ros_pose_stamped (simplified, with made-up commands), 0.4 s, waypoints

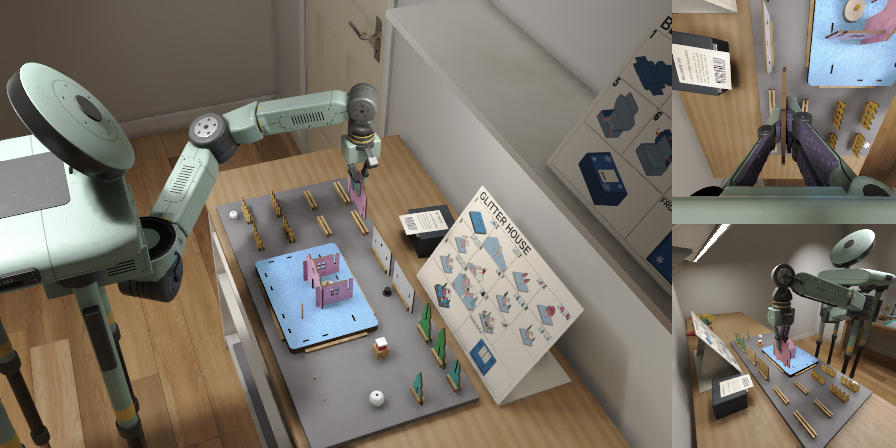R 770 145 216, 1 1 -100, -100 1 -1, 3. Base. Camera 173 -1180 1405, 28 69 -67, 93 -36 2
pose: {position: {x: 0.7698, y: 0.1455, z: 0.2158}, orientation: {x: -0.704, y: 0.710, z: 0.001, w: 0.006}}
gripper: {position: 0.0034}
base: {forward: 0.0000, left: 0.0000, turn_left: 0.000}

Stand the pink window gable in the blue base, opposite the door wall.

pose: {position: {x: 0.6889, y: 0.0227, z: 0.2330}, orientation: {x: -0.707, y: 0.707, z: -0.002, w: 0.003}}
gripper: {position: 0.0000}
